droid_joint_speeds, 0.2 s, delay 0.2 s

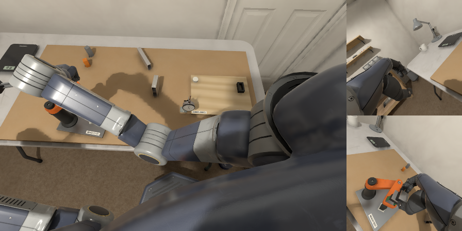R joints -48 50 6 69 -31 -86 45, 547 142 243, 6 10 -99, 99 -13 5, 23, tips 15 28 124, 24 66 125, 6 65 125, -10 43 56, -22 42 51. L joints -3 11 46 112 5 -53 -13, 471 486 231, 42 29 -86, -71 -50 -51, 40, tips 15 -19 125, 24 -74 125, 6 -74 126, -10 -40 66, -21 -39 59. Torso joints 620. Base. Head -27 63. Camera 89 -27 707, 40 -21 -89, -46 -89 0

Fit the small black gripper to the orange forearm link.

[-0.03, 0.16, -0.10, -0.32, -0.14, -0.05, 0.02, 0.91, 0.000, 0.000, 0.000, 0.000, 0.000, 0.000, 0.000, 0.000, 0.000, 0.000, 0.000, 0.000, 0.000, 0.000, 0.000, 0.00, 0.00, 0.00, 0.00, 0.00, 0.00, 0.00, 0.58, 0.000, 0.000, 0.000, 0.000, 0.000, 0.000, 0.000, 0.000, 0.000, 0.000, 0.000, 0.000, 0.000, 0.000, 0.000, 0.000, 0.000, 0.000, 0.00, 0.00, 0.00]
